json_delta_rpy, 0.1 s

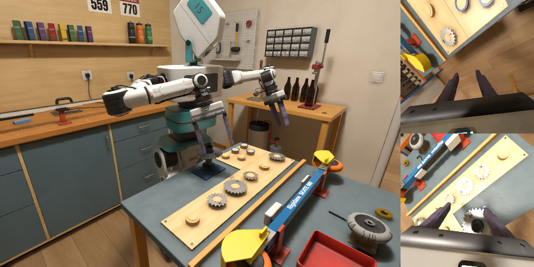R 444 -133 136, 38 10 -92, -53 -79 -30, 101. L 410 331 132, 43 11 -89, -88 28 -39, 52. Base. Camera 1025 -619 481, -77 53 -36, 57 82 0

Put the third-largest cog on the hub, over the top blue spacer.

{"right": {"position": {"x": 17.6, "y": -0.6, "z": -10.4}, "rotation": {"roll": -3.2, "pitch": -0.8, "yaw": 6.5}}}
